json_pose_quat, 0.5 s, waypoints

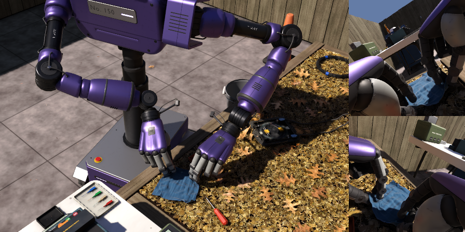R 406 423 589, -1 36 -93, 92 37 13, 9, tips 26 65 217, 41 99 219, 11 100 219, -18 71 108, -38 69 98. L 397 560 587, 39 -19 -90, -90 11 -41, 8, tips 26 -65 217, 41 -99 220, 11 -100 219, -17 -71 108, -38 -69 98. Camera 1665 1085 2066, -69 -35 -63, -45 89 0
{"right": {"position": [0.406, 0.423, 0.589], "rotation": [0.103, -0.543, -0.820, -0.148], "gripper": 0.009, "thumb": [0.026, 0.065, 0.217], "index": [0.041, 0.099, 0.219], "middle": [0.011, 0.100, 0.219], "ring": [-0.018, 0.071, 0.108], "little": [-0.038, 0.069, 0.098]}, "left": {"position": [0.397, 0.560, 0.587], "rotation": [0.089, -0.634, 0.741, -0.203], "gripper": 0.008, "thumb": [0.026, -0.065, 0.217], "index": [0.041, -0.099, 0.220], "middle": [0.011, -0.100, 0.219], "ring": [-0.017, -0.071, 0.108], "little": [-0.038, -0.069, 0.098]}}

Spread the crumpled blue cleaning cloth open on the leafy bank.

{"right": {"position": [0.379, 0.420, 0.593], "rotation": [0.127, -0.535, -0.833, -0.055], "gripper": 0.025, "thumb": [0.026, 0.056, 0.218], "index": [0.042, 0.107, 0.219], "middle": [0.011, 0.107, 0.219], "ring": [-0.018, 0.070, 0.115], "little": [-0.037, 0.069, 0.105]}, "left": {"position": [0.371, 0.561, 0.593], "rotation": [-0.041, -0.660, 0.748, -0.054], "gripper": 0.025, "thumb": [0.026, -0.056, 0.217], "index": [0.041, -0.107, 0.219], "middle": [0.011, -0.108, 0.219], "ring": [-0.017, -0.070, 0.115], "little": [-0.037, -0.068, 0.104]}}
